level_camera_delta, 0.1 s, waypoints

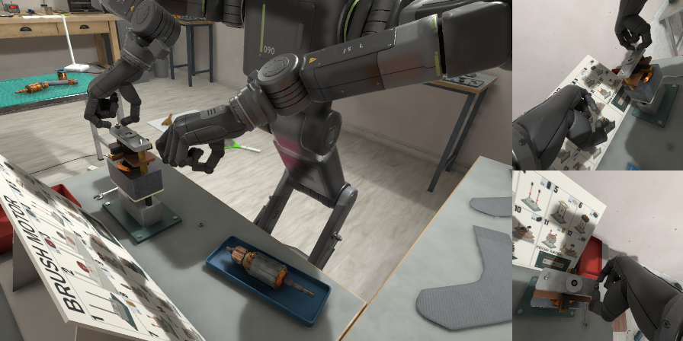R -274 280 600, 1 100 -1, -89 0 -46, 8, tips 17 31 106, 18 63 108, 7 44 74, -10 40 66, -22 40 59. L -106 284 453, -30 95 -6, 93 31 18, 10, tips 17 -29 106, 18 -65 108, 6 -43 74, -10 -40 66, -21 -39 59. Base. Camera 1303, 3 52 85, 100 -6 0

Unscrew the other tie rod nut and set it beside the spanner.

R502500502501579500499t500500500i501499500m500500499r500500500l500500500 L500500500501499500501t500501500i500500499m500500500r500500500l500500500 B500500500
